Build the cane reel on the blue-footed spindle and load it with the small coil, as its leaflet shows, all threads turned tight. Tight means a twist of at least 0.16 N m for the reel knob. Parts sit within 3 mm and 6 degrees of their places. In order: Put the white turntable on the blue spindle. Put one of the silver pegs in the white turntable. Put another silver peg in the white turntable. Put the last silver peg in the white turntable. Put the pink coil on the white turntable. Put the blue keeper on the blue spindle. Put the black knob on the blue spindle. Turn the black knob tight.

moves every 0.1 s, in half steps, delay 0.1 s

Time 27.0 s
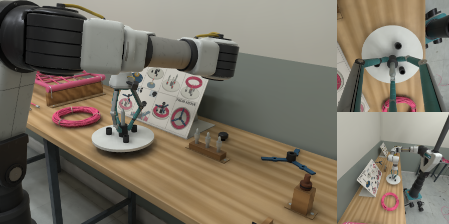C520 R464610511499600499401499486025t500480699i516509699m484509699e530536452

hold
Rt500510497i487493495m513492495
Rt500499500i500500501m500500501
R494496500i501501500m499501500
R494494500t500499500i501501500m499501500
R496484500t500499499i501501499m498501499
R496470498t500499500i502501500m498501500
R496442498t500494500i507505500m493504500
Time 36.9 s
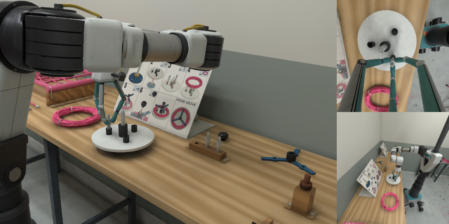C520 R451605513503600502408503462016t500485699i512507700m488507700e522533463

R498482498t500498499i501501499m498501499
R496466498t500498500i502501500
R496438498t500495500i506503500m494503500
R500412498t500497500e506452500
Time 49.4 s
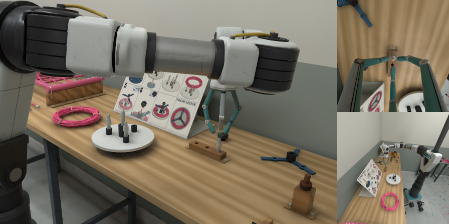C520 R544604493500600500408500462030t500479699i518511699m482511699e547529404

R500534496
R500544496t500502500i498499500m502499500
R500546498t500504500i496497500m504497500e500508498
R498538498e500506502
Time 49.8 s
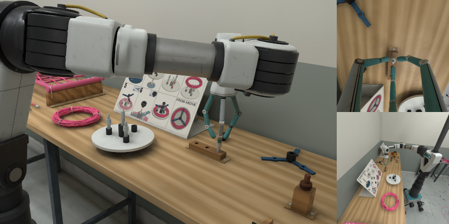C520 R545611492500600500408500462025t500481699i516510699m484510699e547530404

R498522500t500504500i496497500m504497500
R496510500t500504500i496498500m504498500
Rt500504500i496498500m504498500
Rt500504500i496498500m505498500
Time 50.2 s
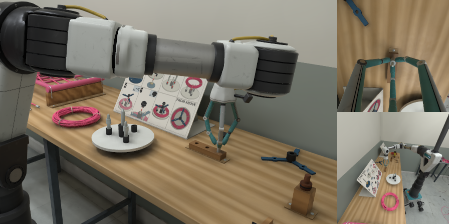C520 R545614492500600500408500462016t500486699i512507700m488507700e547530404

Rt500502499i496498498m504498498
Rt500506498i490494496m510494496
Rt500511496i484491493m515491493
Rm515491494
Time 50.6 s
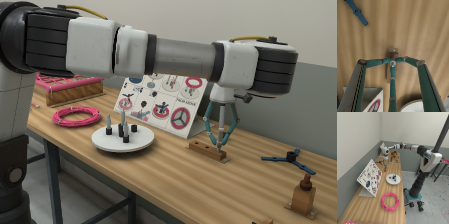C520 R545614492500600500408500462013t500487699i511506699m489506699e547531404

Rt500511496
hold
Rm515491494
hold
R498494498
R498482500
R496466500
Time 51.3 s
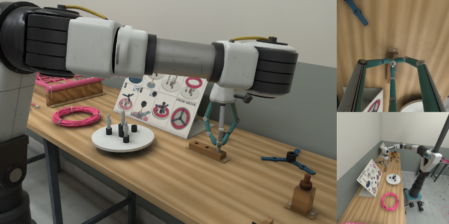C520 R545614492500600500408500462013t500487699i511506699m489506699e547531404

R492438502
R482416505
R457404515
R430404526
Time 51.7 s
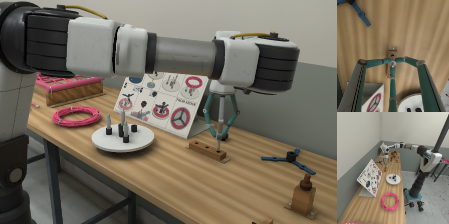C520 R543603493500600500408500462013t500487699i511506699m489506699e547527404

R400418538
R381432545
R369450550
R363464550
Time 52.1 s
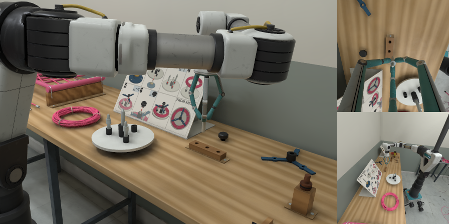C520 R529593499500600500408500462013t500487699i511506699m489506699e547525410

R359476552e481494591
R359482554
R359490554
R357498554
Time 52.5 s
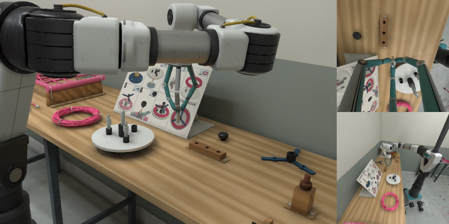C520 R508589507500600500408500462013t500487699i511506699m489506699e544524424

R359504552
R361510552
R373516546
R389520539
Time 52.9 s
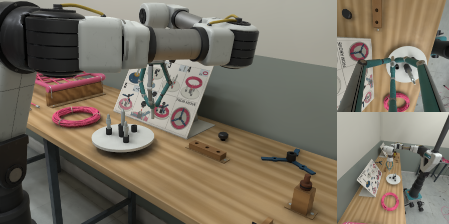C520 R484590516500600499408500462013t500487699i511506699m489506699e536526445

R416522529502500502500
R441522520
R463520512
R482518505
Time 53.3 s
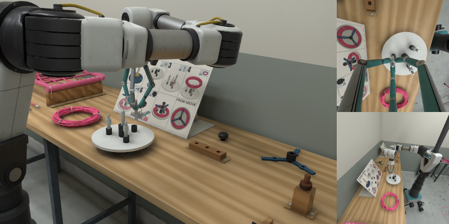C520 R473594520500600500408500462013t500487699i511506699m489506699e531528453

hold
R496506500
hold
hold
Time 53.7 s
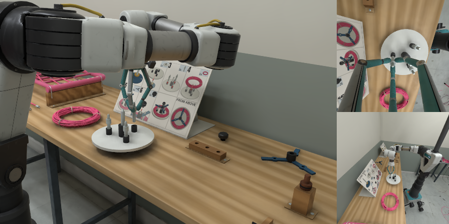C520 R472596521499600500408500462013t500487699i511506699m489506699e530529453

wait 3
R496506498
R496514498
R498522498
R498524498500500498500
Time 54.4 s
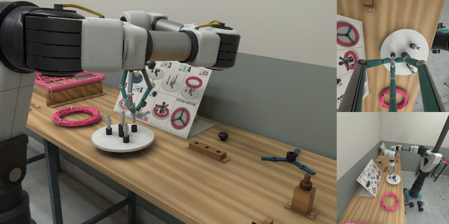C520 R472597521499600500408499462013t500487699i511506699m489506699e530530453

R498528498e500506498
R498530498
R496530500
R498526500
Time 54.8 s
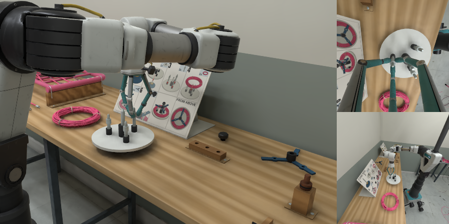C520 R472602521500600500408500462013t500487699i511506699m489506699e530531453

hold
hold
hold
hold
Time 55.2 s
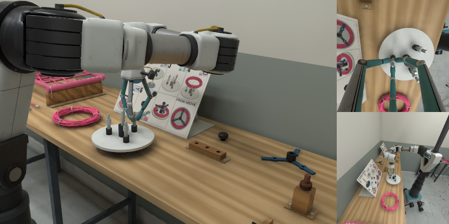C520 R472605521500600500408500462014t500487699i511506699m489506699e530532453

hold
Rt500505498i493496497m508495497
Rt500500501i500500501m500500501
R496496500t500499500i501500500m499501500
R496494500t500499500i501501500m499501500
R496484500t500498499i501501499m498501499
R496470500t500497500i502501500
R494444502t500494500i505503500m495503500
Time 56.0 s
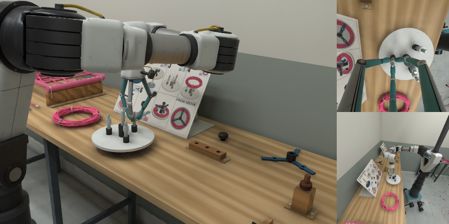C520 R472604521500600500408500462018t500484699i513508699m487508699e530532453

R490422505t500497500i504502500m497502500
R469410520t500493500i507504500m493504500
R444412539t500489501i510506500m490506500
R416430557t500484501i514508500m486508500
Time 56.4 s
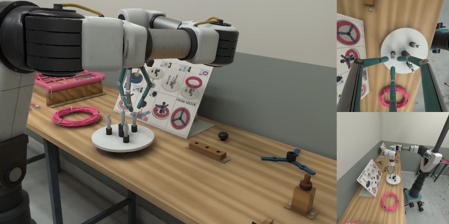C520 R470593522500600500408500462033t500477699i520511699m480511699e529528455

R396450572t500483500i515509500m485509500
R385468581t500483500i515509500m485509500
R379484585t500484500i515509500m485509500
R377498585t500484500i515508500m485508500
